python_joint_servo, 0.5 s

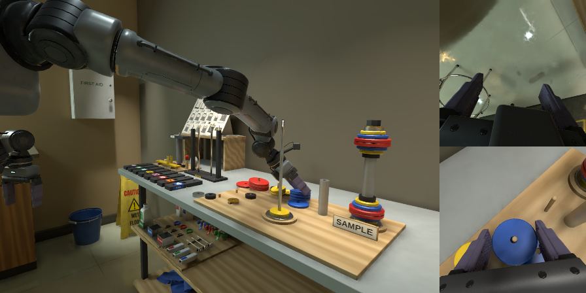R joints 56 62 -68 49 -52 -44 -40, 494 -773 59, 7 -67 -74, -97 -21 10, 71. L joints -21 7 -18 131 -1 -109 20, 278 160 22, 0 0 -100, 0 -100 0, 94. Torso joints 484. Base. Camera -391 -611 309, 98 15 -12, 16 -99 1
right.servo_j([0.969, 1.085, -1.192, 0.861, -0.904, -0.766, -0.703])
right.gripper.move(0.071)
left.servo_j([-0.367, 0.121, -0.318, 2.294, -0.015, -1.908, 0.354])
left.gripper.move(0.094)
torso.move(0.484)
base.move(0.000, 0.000, 0.000)

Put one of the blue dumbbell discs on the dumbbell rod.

right.servo_j([1.067, 1.256, -1.161, 1.137, -1.122, -0.795, -0.611])
right.gripper.move(0.061)
left.servo_j([-0.368, 0.121, -0.319, 2.293, -0.015, -1.907, 0.355])
